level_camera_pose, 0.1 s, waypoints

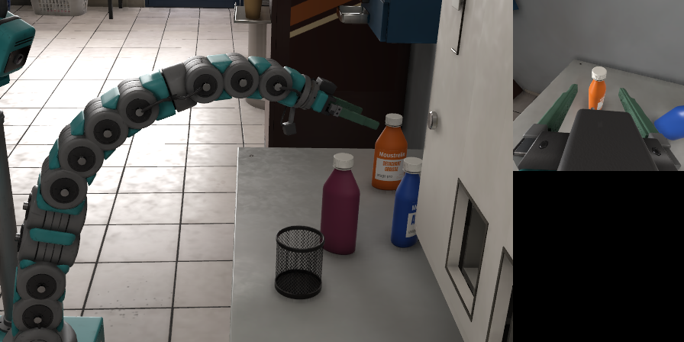R 241 501 1427, 88 41 24, 26 1 -97, 80. Camera 674, 1 41 91, 100 -2 0
R560625607588541524526501403080

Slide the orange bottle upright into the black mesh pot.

R563624608589537525527500404080
